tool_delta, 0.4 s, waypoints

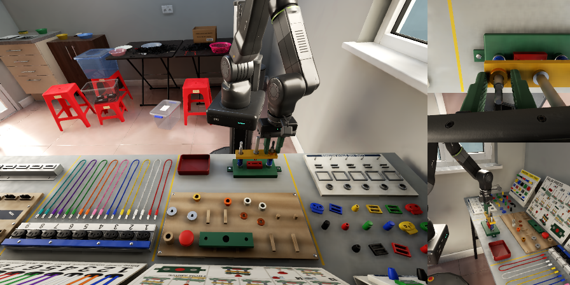R 182 455 490, 0 100 0, -100 0 -5, 30. Base. Camera 1318, -3 64 76, 100 5 0

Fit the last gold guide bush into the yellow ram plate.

R505500483500500500507 B500500500
